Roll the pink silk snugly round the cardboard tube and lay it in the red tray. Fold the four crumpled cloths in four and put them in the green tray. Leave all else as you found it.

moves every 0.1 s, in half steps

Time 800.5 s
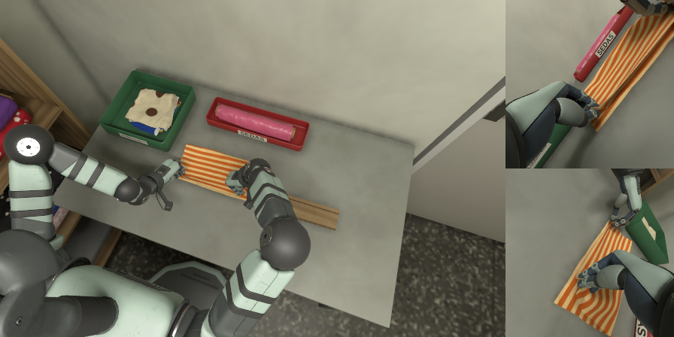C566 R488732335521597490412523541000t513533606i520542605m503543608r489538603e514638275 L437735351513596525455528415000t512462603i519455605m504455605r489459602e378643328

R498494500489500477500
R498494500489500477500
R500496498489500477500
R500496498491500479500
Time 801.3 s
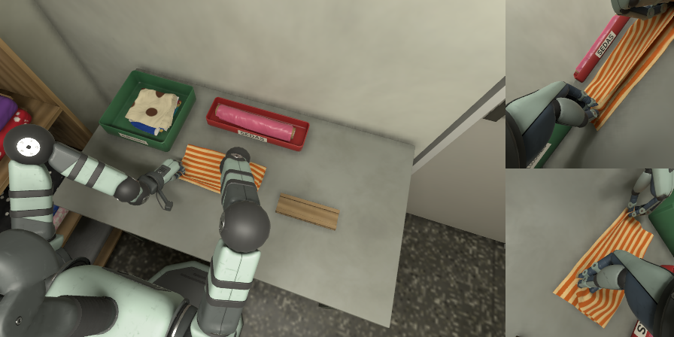C566 R488731335545587479421550537000t513533606i520542605m503543608r489538603e496634282 L437735351513596524455528415000t512462603i519455605m504455605r489459602e379643328

hold
hold
R501500496501500502500 Lt502491496i498507497r500499500
R499500498503500505500 L498498500t502499500i498502499m500499500r500495500
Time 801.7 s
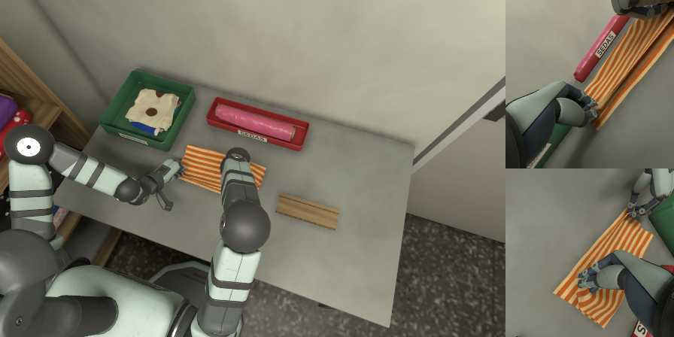C566 R488731335544587479421549537000t513533606i520542605m503543608r489538603e496634281 L437735351513596524455528415000t511462603i518455605m504455605r489459602e379643328

R500500498503500505500 Lt501505501i499498500m500498500r500494500
R500502498503500505500 L498498500t501510502i500494500m500494501r501494500
R499502498503500505500 Lt501507502i500498500m500498501r500496500
R497500497503500505500 Lt500507501i500495500m500496500r500494500
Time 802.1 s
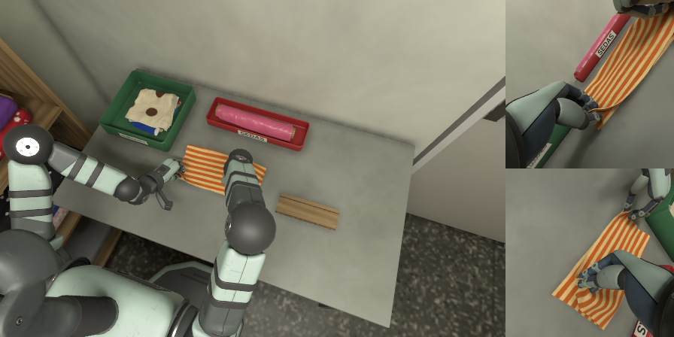C566 R488731335541589481419545538000t513533606i520541605m503543608r489538603e499634281 L437735352513596525455528415008t513471605i518451605m503450606r490452602e378643328

L499496498t500505500i500496500m500496500r500494500
R497498497501500502500 Lr500495500
L500498498
hold
R500500500
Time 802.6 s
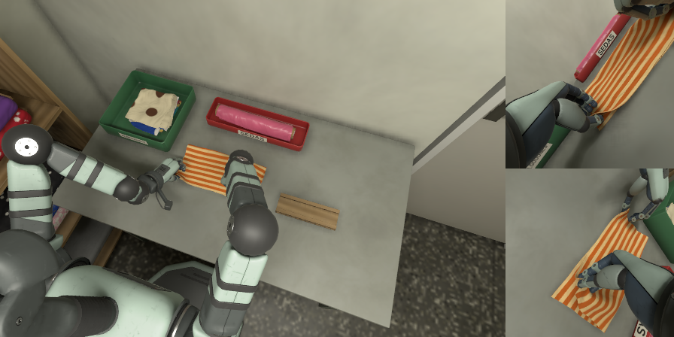C566 R487731335540590482419544538000t513533606i520541605m503543608r489538603e500634280 L437734352513596525455528415016t512475605i518447605m503446605r489446602e378643328

Lt500501500i500499500m500499500r500499500
L497492495498502501500
L496482493495508505500t500501500i500498500m500499500r500499500
L498476491492514506500t500502500i500498500m500498500r500498500
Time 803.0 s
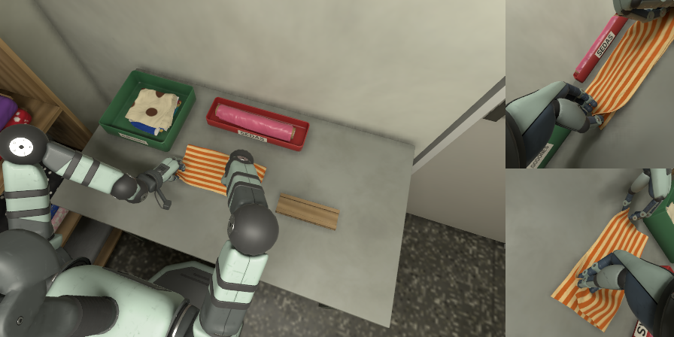C566 R487731335540590482419544538000t513533606i520541605m503543608r489538603e500634280 L436733351512597522452525416017t512475604i518446605m503446605r489445602e374642328

L502474492490520508500
L505476495490526508500t500502500i500499500m500498500
L509480498492530506500i500499500r500499500
L511484499495532505500t500502500i500498500m500499500r500499500
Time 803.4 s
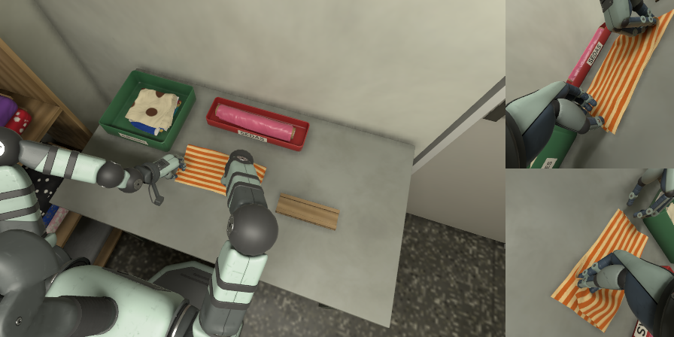C566 R487731335540590482419544538000t513533606i520541605m503543608r489538603e500634280 L437728350510599513436516425021t512478604i518444605m503443605r489443602e362642326

L513486499495532505500m500499500r500499500
L513486499494532507500m500499500r500498500
L513486499496534507500t500501500i500499500m500498500
L516490500497534505500t500501500i500499500
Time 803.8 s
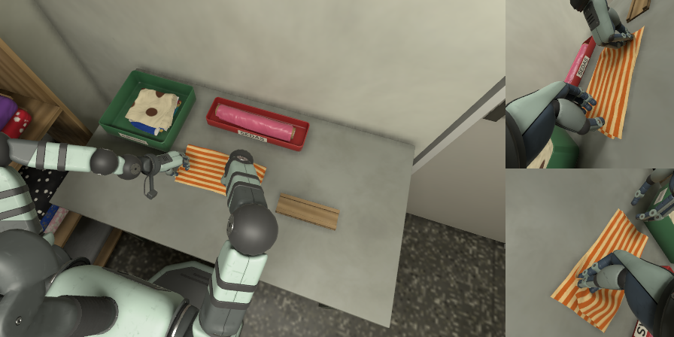C566 R487731335540590482419544538000t513533606i520541605m503543608r489538603e500634280 L440725350508599507418511443024t512479604i518442605m503442605r489441602e356644326

L518496501497532505500t500502500i500499500r500499500
L521502499497532505500
L525506498499534504500i500499500m500499500r500499500
L525508498499532504500e520518518
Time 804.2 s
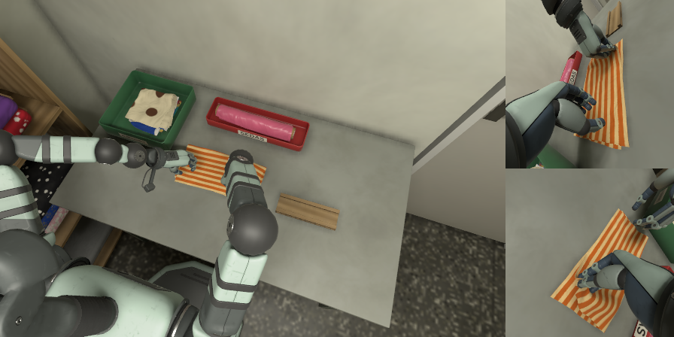C566 R487731335540590482419544538000t513533606i520541605m503543608r489538603e500634280 L445725350506600503406506466027t512481604i518441605m503441605r489440602e358646328

L525510498499532504500t501501500i500499500r500499500
L525510500499532504500
L525510500499532506500t500501500i500499500m500499500
L523514498499532506500t500501500
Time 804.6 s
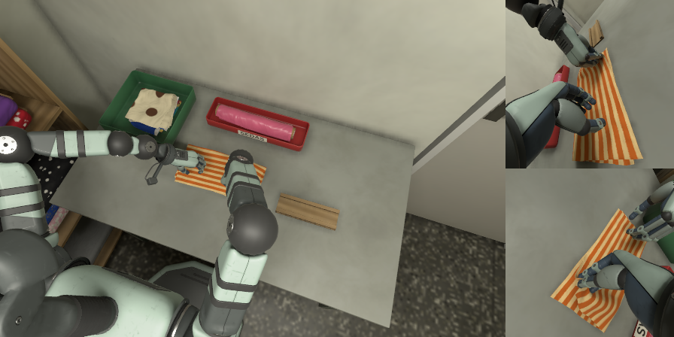C566 R487731335540590482419544538000t513533606i520541605m503543608r489538603e500634280 L450728350503600500401503490029t513481604i518440605m503440606r489440602e364649331

L519518499501528504500
L511522499501516502500
L504524499500504500500
L500520498
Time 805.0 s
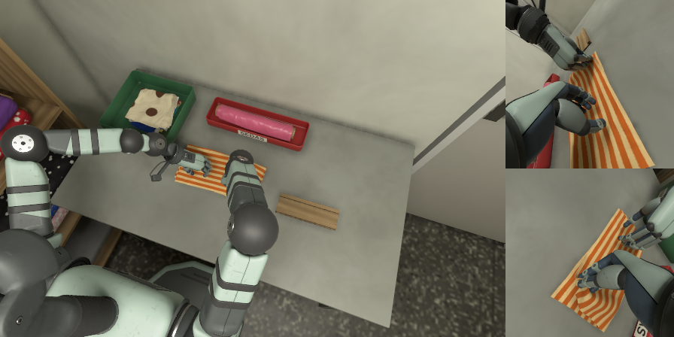C566 R487731335540590482419544538000t513533606i520541605m503543608r489538603e500634280 L453733350501600500400501504030t513482604i518440605m503439606r489439602e369651333

L500514498
hold
hold
hold
L499500498
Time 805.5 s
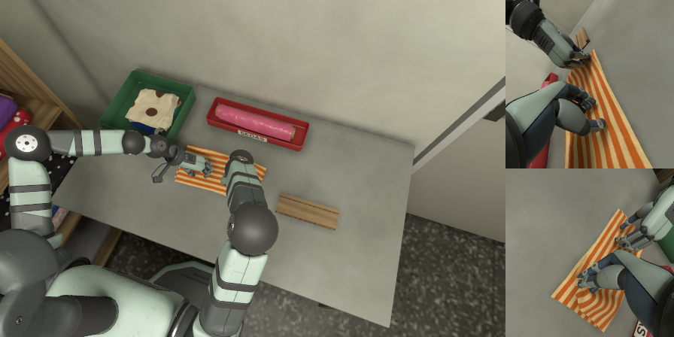C566 R487731335540590482419544538000t513533606i520541605m503543608r489538603e500634280 L453735350501600500400501503030t513482604i518440605m503439606r489439602e369652334

L498504500
L500508500
L500508498
L499508498
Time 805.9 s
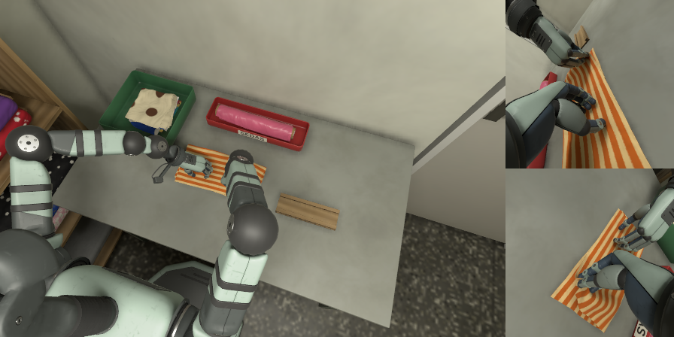C566 R487731335540590482419544538000t513533606i520541605m503543608r489538603e500634280 L453736351501600500400501503030t513482604i518440605m503439606r489439602e370653334

L499508498
L500506498
hold
L499498498
hold
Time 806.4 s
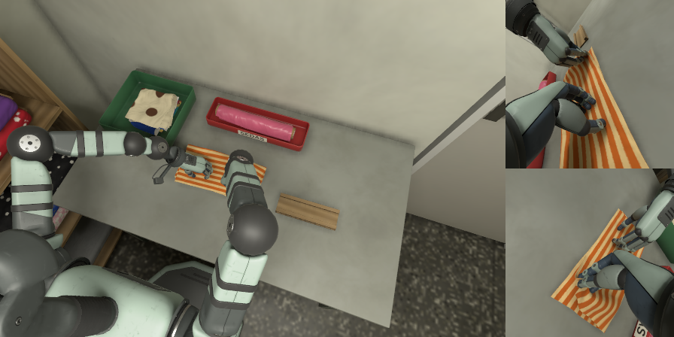C566 R487731335540590482419544538000t513533606i520541605m503543608r489538603e500634280 L453737351501600500400501503030t513482604i518440605m503439605r489439602e370653334

hold
hold
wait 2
L500500500
L500502500
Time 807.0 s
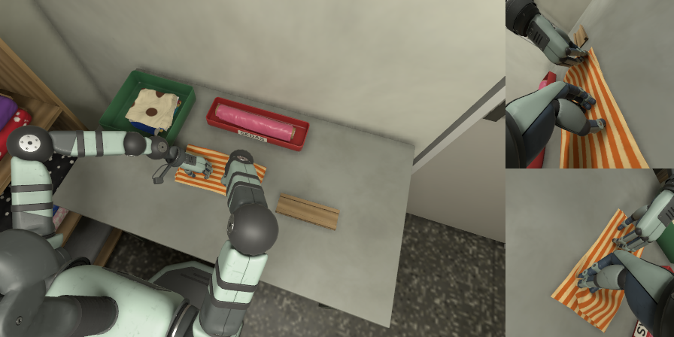C566 R487731335540590482419544538000t513533606i520541605m503543608r489538603e500634280 L453737351501600500400501503030t513482604i518440605m503439605r489439602e370654334

L500504498
hold
L499504498
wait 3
R498500500501500504500
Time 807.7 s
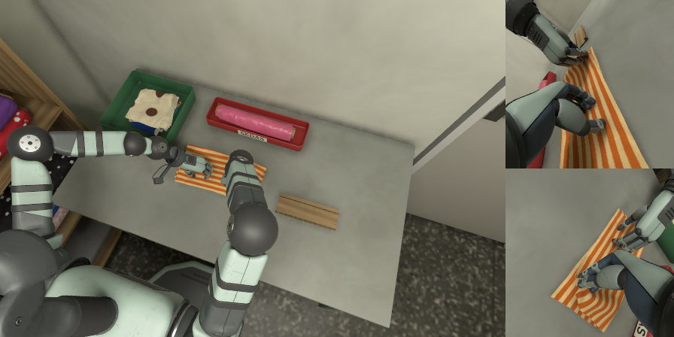C566 R487731335539590482418543538000t513533606i520541605m503543608r489538603e500634280 L453737351501600500400501503030t513482604i518440605m503439605r489439602e370654334

R496502499504500509500
R494504499507500512500
R494506499508500517500
R492508500508500518500 Li499499500
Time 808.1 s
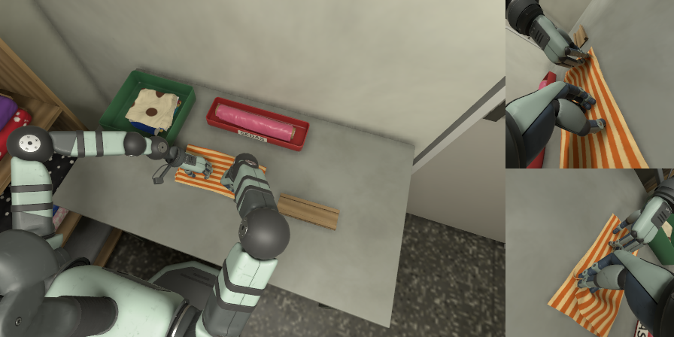C566 R485733336529595486414532540000t513533606i520541605m503543608r489538603e505636279 L453737351501600500400501503030t513482604i518440605m503439605r489439602e370654334

R492508500508500518500
R492506500509500521500 Lm500500499
R492506500511500521500 Lt500499500
R492506498510500519500 Lt500499501
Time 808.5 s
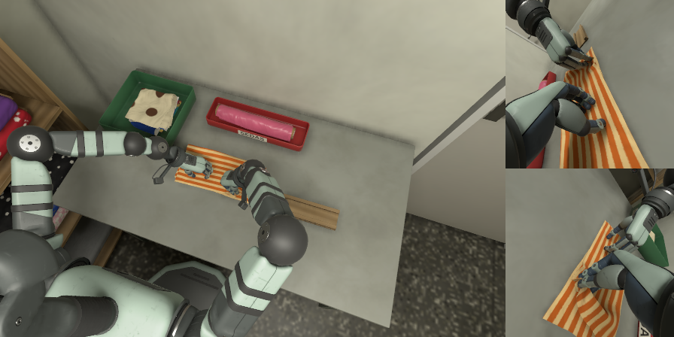C566 R483734336515599493411516542000t513533606i520541605m503543608r489538603e513639277 L453737351501600500400501503030t513482604i517439605m503440605r489439602e370654334

R492504498508500517500 Lm500500501
R494504500505500512500 Lm500500501
R496502499504500509500 Li501500500
R498500500 Lt500499500
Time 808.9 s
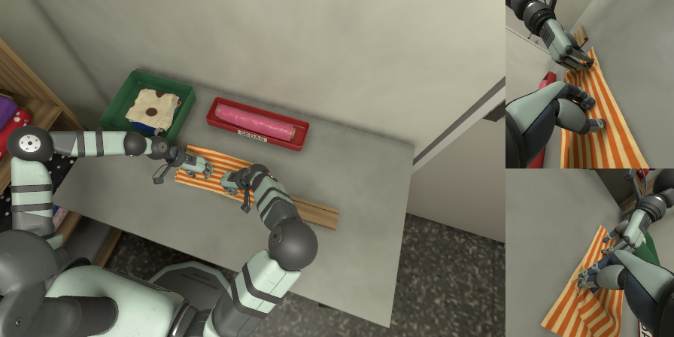C566 R482735336506600497410507542000t513533606i520541605m503543608r489538602e518642275 L453737351501600500400501503030t513482605i518439605m503439605r489439602e370653334

hold
hold
R500502498501498502500 Lt500499499
R503502497503498505500
R505502495503498505500 L500504498
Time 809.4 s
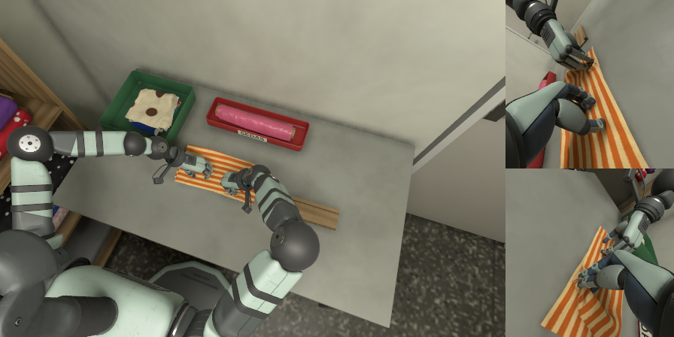C566 R482735337505600498409505542000t513533606i520541605m503543608r489538602e520643275 L453737351501600500400501503030t513482605i518439605m503439605r489439602e370654334

R505504495501498504500 L500502498
R505506495501498504500
R505504497503500505500 L499504498
R505504497
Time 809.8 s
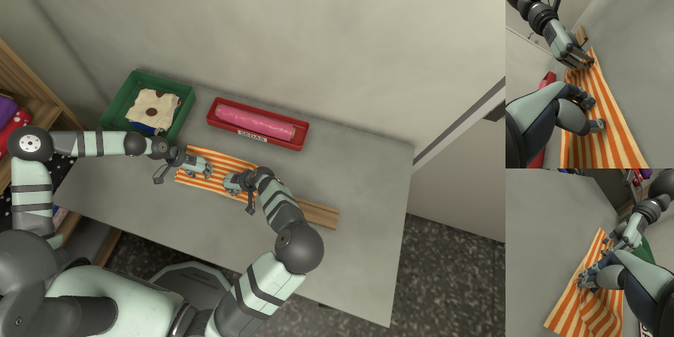C566 R483736336501600500409501540000t513532606i520541605m503543608r489538603e522645274 L453737351501600500400501503030t512482604i518439605m503440605r489439602e370654334

R503504497
R500504498500500500500
hold
Li499501500
hold
R502502499
Lm500499499
hold
R500504498 Lt501500501m500499500
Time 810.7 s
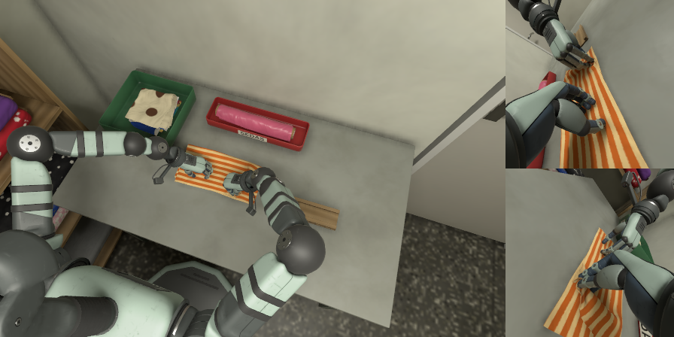C566 R483736336500600500408500540000t513532606i520541605m503543608r489538603e522645274 L453737350501600500400501503030t512482605i517440605m503439605r489439602e370654334

Lm500500501
Li501500501
Li501500500
hold
Lt501500500
hold
R503502497t501515495i497494497m500495496r500503500
R505502495500500502500t500511497i498496499m500495497r500502500
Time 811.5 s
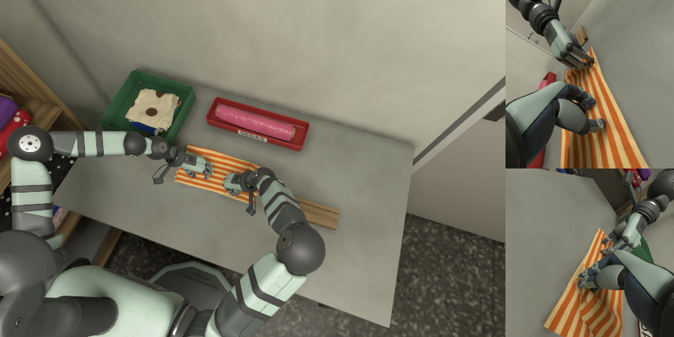C566 R483736336500600500408500540000t513532606i520541605m503543608r489538602e522645273 L453737351501600500400501503030t512482605i518440605m503439606r489439602e370654334

Rt500503498i499501500m500500497r500505500 Lt501500499
R505502497501500502500t501506498i499499500m501497498r500501500
R505502497501498502500t501505498i499502500m501500498r500504500
R505502497501498502500t501507498m500498498r500501500
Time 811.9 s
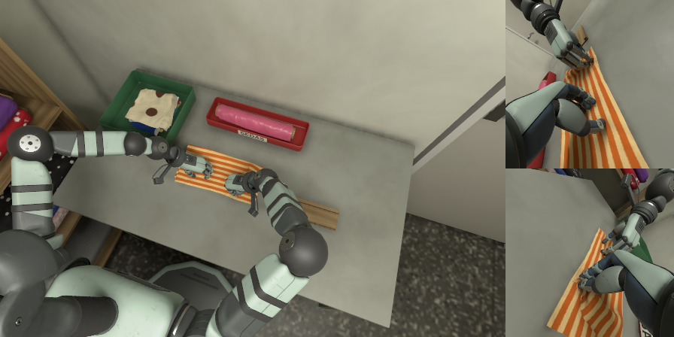C566 R484736335498600501408498540000t512532606i518543606m503544606r489542602e523646273 L453737351501600500400501503030t513482604i518440605m503439605r489439602e370654334

R503500497501500502500t502503498i499505500m500501498r500505500
R503500497501500502500t502504498i499501499m500499498r500502500 Li499499500
R503500497501500502500t502500497i499503497m501502498r500505500
R502500499i500501498r500502500 L498504500t501499501
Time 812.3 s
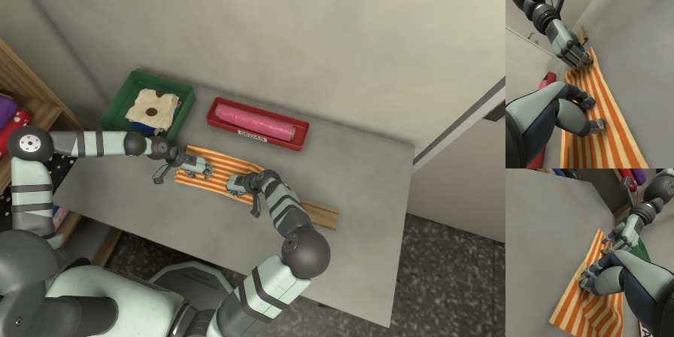C566 R485736335496600502408496539001t513534604i517548605m503546605r489546602e525646272 L453737351501600500400501503031t513482604i517440605m503439605r489439602e370654334

R502500499500500502500t501496498i500504498m500505499r500505500
R503500497501498504500t501494500i500506499m500506500r500505500
R503498497t500491502i500507501m500508501r500507500 Li501500500m500501499
R502498499501500502500t499492502i501505502r500506500
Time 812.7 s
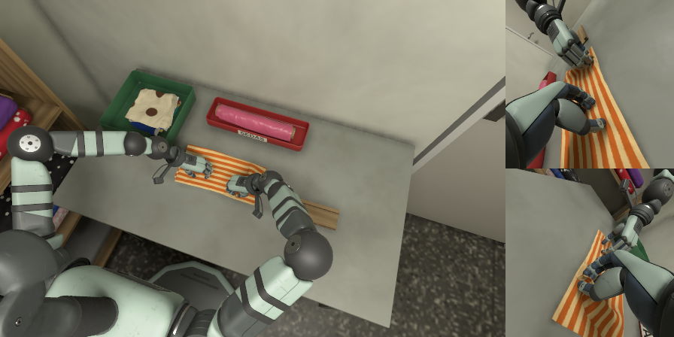C566 R485736335494600502408494539010t514529602i517552603m504552604r489551602e526647271 L453737351501600500400501503030t513482605i517439605m503439605r489439602e370654334

Ri501502502 Lt500499500
R500500498 L499504498m500499500
Lm500499501
hold
Rt500498501i500501500m500501501r501501500
R500496500501500502500
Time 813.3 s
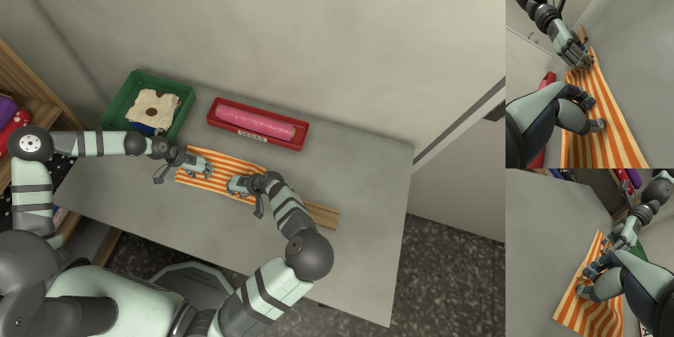C566 R486736335493600502408493539020t513523604i518556605m504556605r489556602e526647271 L453737351501600500400501503030t513482605i518439605m503439605r489439602e370654334

R498492500503500505500t500497500i500502500m500502500r500502500
R499490498504500507500t500496500i500503500m500503500r500503500
R499488498504500509500t500499500i500501500m500501500r500501500 Lt499499500
R498488500504500509500t500497500i500503500m500503500r500504500
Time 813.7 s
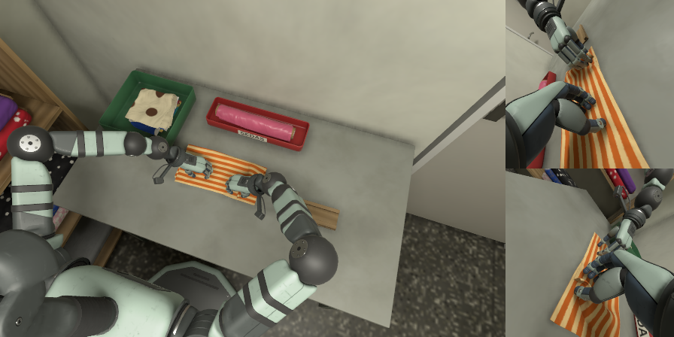C566 R486734335488599505409487539026t512520605i518559605m504559605r490559602e529648269 L453737351501600500400501503030t513482605i518439605m503439605r489439602e370653334

R497490503504500509500t500499500i500501500m500501500r500502500
R497492503504500509500t500496500i500505500m500504500r500505500
R497494505504500509500t500499500i500501500m500501500r500501500
R497494505504500509500t500496500i500504500m500504500r500503500
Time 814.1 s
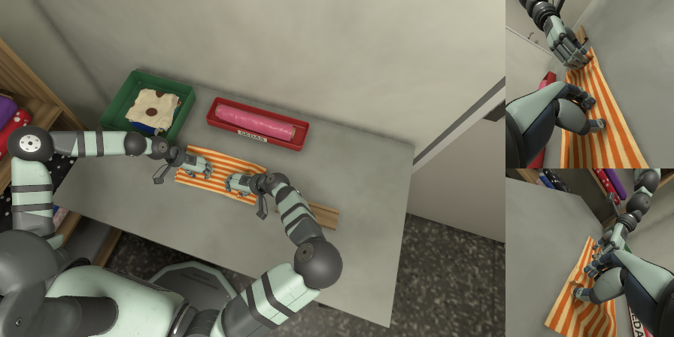C566 R485732336481598508410480538032t512517605i518562605m504562605r490563602e531651268 L453737351501600500400501503030t513482605i518439605m503439605r489439602e370654334

R497494503504500507500t500499500i500501500m500501500r500501500 Lt500499499
R495496503503500505500t500496500i500504500m500504500r500504500
R496498501501500504500t500495500i500504500m500504500r500504500
Rr500504500
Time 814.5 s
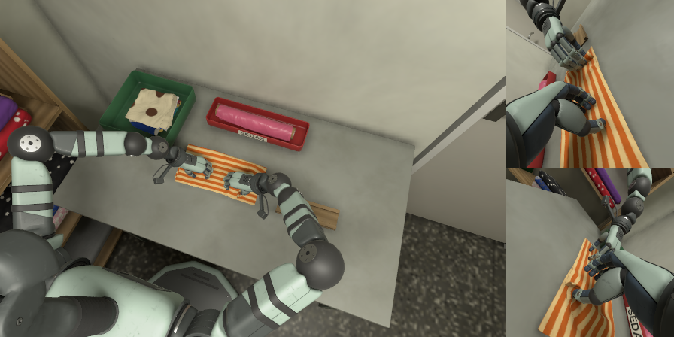C566 R484732337477597510411475538039t512514605i518566605m504566605r490566602e532653267 L453737351501600500400501503030t513482604i518439605m503439605r489439602e370654334

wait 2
Lt499500501
L499504498
R498502500 Li499500501
R496506501 Li499500500
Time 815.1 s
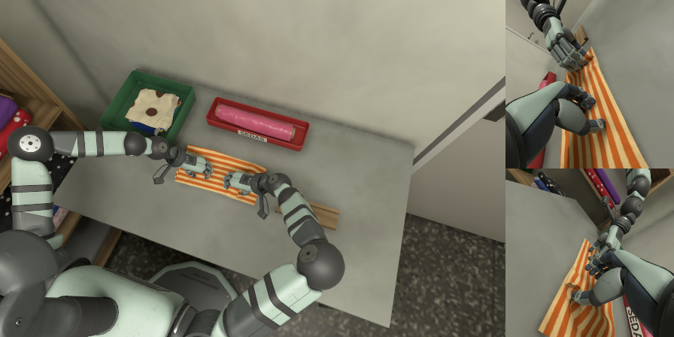C566 R484732337476597510411474538044t512511605i518567605m504567605r490568602e532653268 L453737350501600500400501503030t512482605i518439605m503439605r489439602e370654334

R496508501
R498510500
R498510500 Li501500500
R498508500 L498504500t501500500
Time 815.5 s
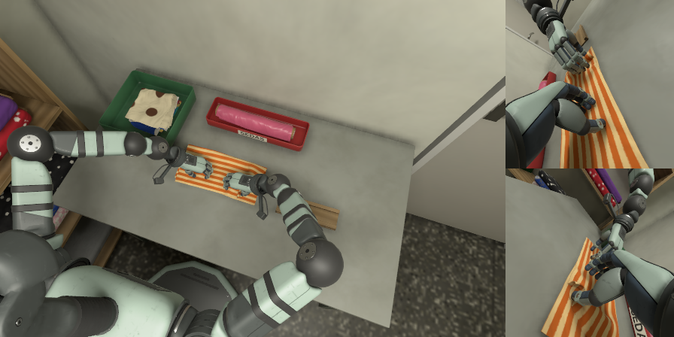C566 R484734337476597510411474538044t512511605i518567605m504567605r490568602e532654269 L453737350501600500400501503030t512482605i517439605m503439605r489439602e370654334

hold
hold
hold
R500502498
Rt501500500
R498504500
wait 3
R500502498
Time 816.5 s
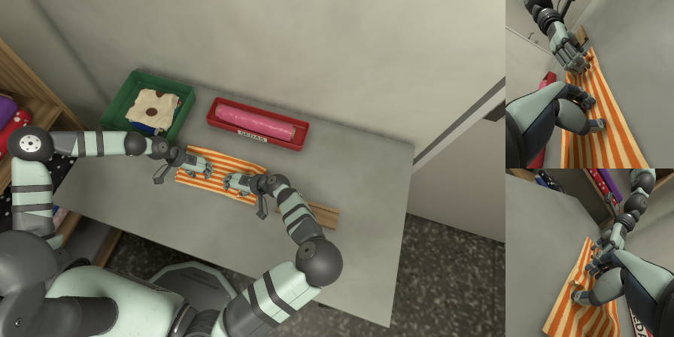C566 R484734337477597510411475538043t513511604i518567605m504567605r490568602e532654269 L453737351501600500400501503030t513482605i518439605m503439605r489439602e370654334

R501502496
R501504496t500499500
R503504495
R506504493 Lt499500500
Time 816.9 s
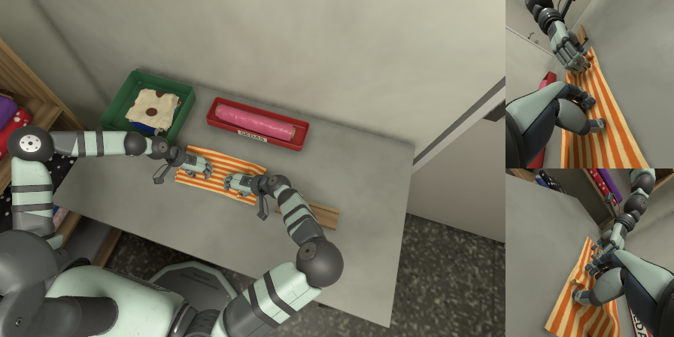C566 R484735337477597510411475537041t512513604i518567605m504567605r490568602e532654269 L453737351501600500400501503030t513482605i518439605m503439605r489439602e370654334

R506504493t501497500
R506504491t501496500 Lt499500499
R506504491t501495500
R506504491t501494501
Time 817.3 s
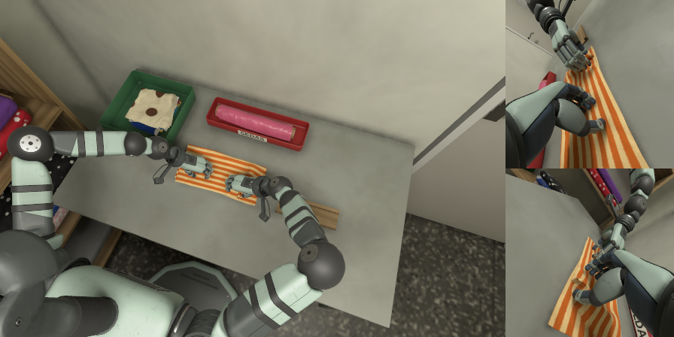C566 R485735336477597510411474537040t512514604i518567605m504567605r490568602e533654268 L453737351501600500400501503030t512482604i518439605m503439605r489439602e370654334

R506506491t501493501
R504506491 Lt500500501i499500500
R504506491t502491501
R506506493
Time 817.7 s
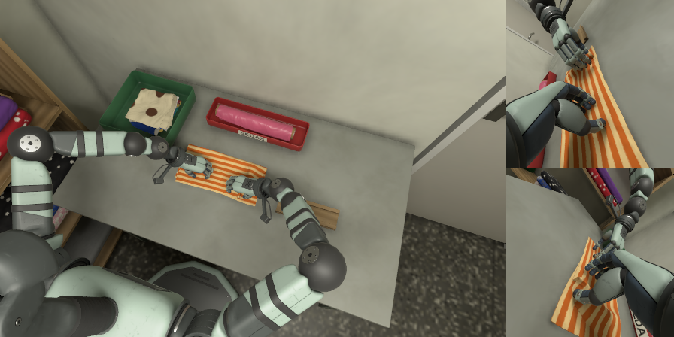C566 R486735335477597510411474537040t512515604i518567605m504567605r490568602e533654267 L453737351501600500400501503030t512481604i517439605m503439605r489439602e370654334

Rt502490500 L498506500
R503508495t502489500 Lt500501500
Rt502489500 L499504498m500500499
Rt503489500
Rt503488500 Li501500500
Lt500502500
R503502495t503488500 L498498500t500503501i501499500m500499501r500499500
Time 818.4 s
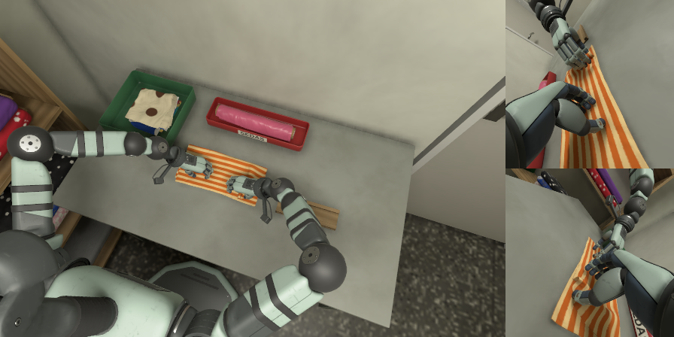C566 R487735335477597511411474537042t512513604i518567605m504567605r490568602e533654266 L453737351501600500400501503030t512481604i518439605m503439605r489439602e370654334

R506490493 L498488500i500499500
R513474489500502500500t502490500 L502476500500502500500t500505500i500498500m500498500r500497500
R520456485500504500500t500497500 L506466500500506500500t500502500m500498500
R528450480499506498500t498506500 L510466502500510500500i500498500m500497500r500497500
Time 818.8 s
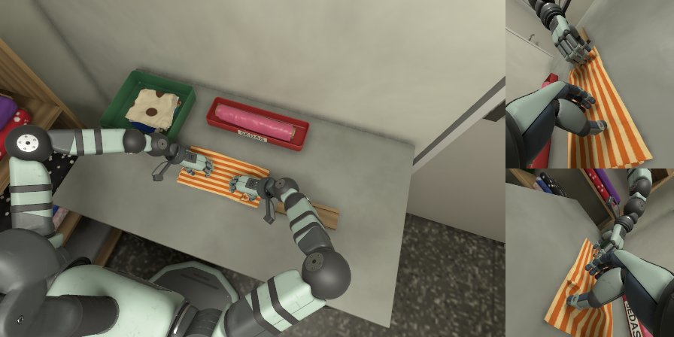C566 R490729333477597510411475539053t515502604i518567605m504567605r490568602e534651262 L454733351501600500400501505036t512486605i518437605m503437605r489437603e370651333

R534456480497506495500t498509500 L515474504500512500500t500501500i500498500
R540462479497506497500 L521480507500512500500t500502500i500497500m500497500r500497500
R543466476497506497500 L525486508500512500500m500498500
R544470474499506498500 L528492505500512500500i500498500m500498500r500498500
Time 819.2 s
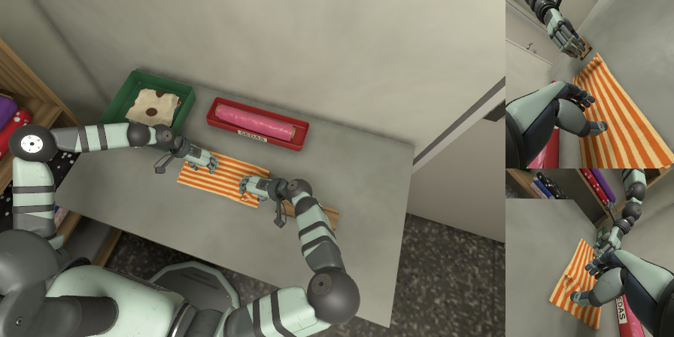C566 R499721328480598509413478544045t513510604i518567605m504567605r490568602e535646252 L458728353500600500401500515040t512487605i518434605m503434605r489434603e375650333

R544472472499508498500 L530494506500512500500t501501500
R546472473499508498500 L530494506500512498500t501502500i500498500m500498500r500498500
R546472473497506495500 L530492506500512498500
R543472476497506495500 L527494507500512500500t500503500i500498500m500498500r500498500
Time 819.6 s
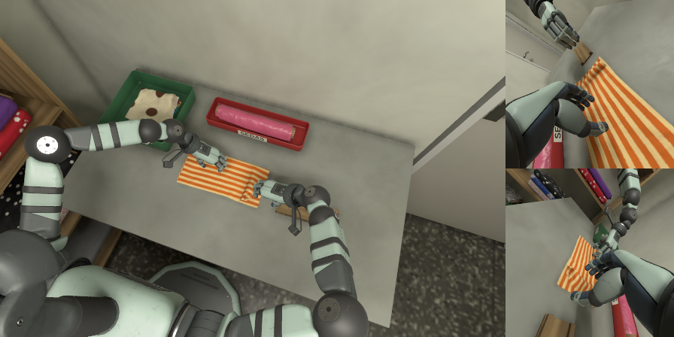C566 R508715323482598510415480548044t513510604i518567605m504567605r490568602e536643243 L465727354501600500403501523043t513488605i518433605m503432605r489432603e382652333

R539474477499506498500 L525494506500510500500t500502500
R532480481499504498500 L519496505500508500500i499498500r500498500
R522486485499504498500 L514496502500506500500m500499500
R512490493 L506498501i500499500
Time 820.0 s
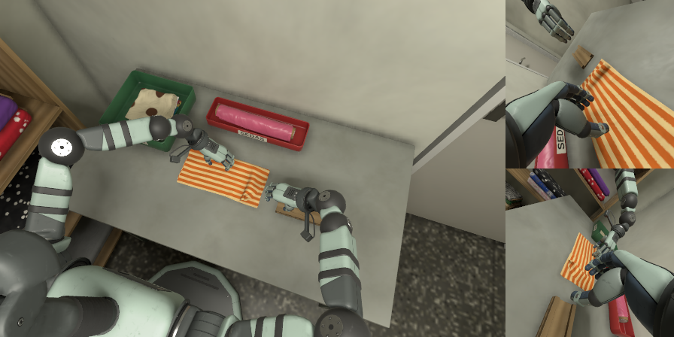C566 R517710318485598509417482552044t513510604i518567605m504567605r490568602e536642237 L471726356500600499405500530047t513490605i517431605m503431605r489430602e389653333

L500498500
hold
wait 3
L496498499
hold
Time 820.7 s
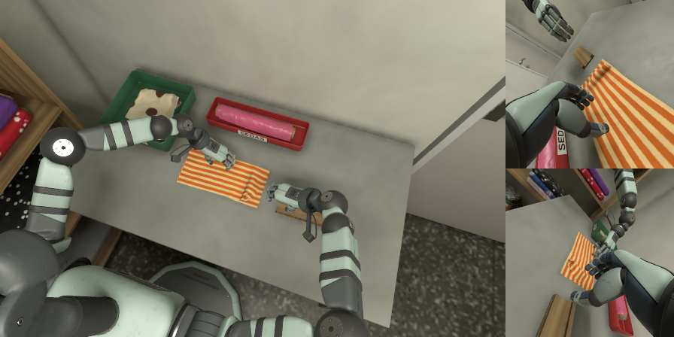C566 R518710318485598509417482552044t513510604i518567605m504567605r490568602e536641237 L471726356500600499405501530048t513491605i518430605m503430605r489430602e389653333

hold
hold
L499504498
L503508495500502498500
L506512491
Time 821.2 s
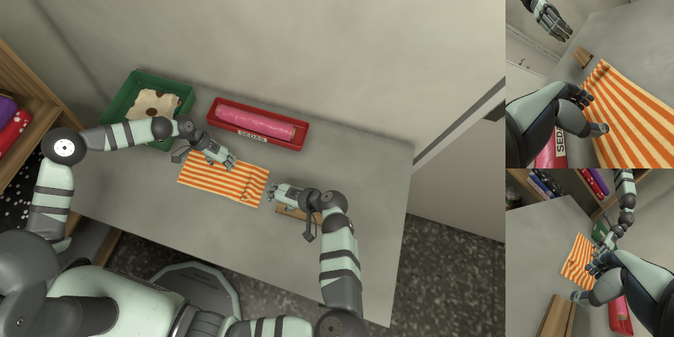C566 R518710318485598509417482552044t513510604i518567605m504567605r490568602e536641237 L471727355501600499405501531048t513491605i518430605m503430605r489430602e389654333

L508516492
L508520492
L508520492
L506520493502502500500
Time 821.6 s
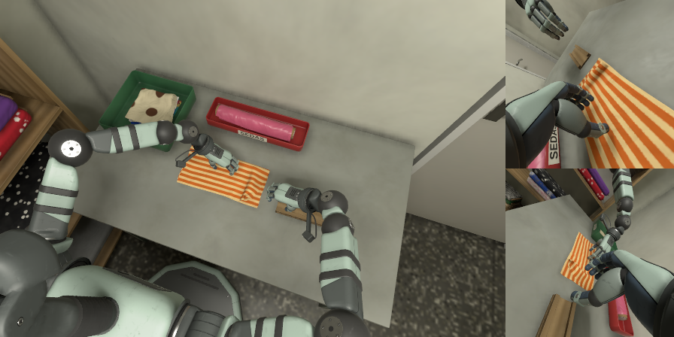C566 R518710318485598509417482552044t513510604i518567605m504567605r490568602e536641237 L474732354501600500405501532048t513491605i518430605m503430605r489430602e391656334

R497498497 L503518495
L501514496
L499510498
hold
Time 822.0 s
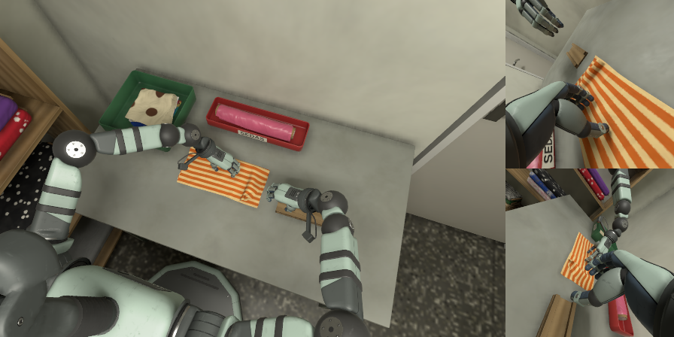C566 R518710318485598509417482552044t513510604i518567605m504567605r490568602e536641236 L474735353501600500405501532048t513491605i518430605m503430605r489430602e393658334

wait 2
L497500497
L496504499
L498506500
L499508498
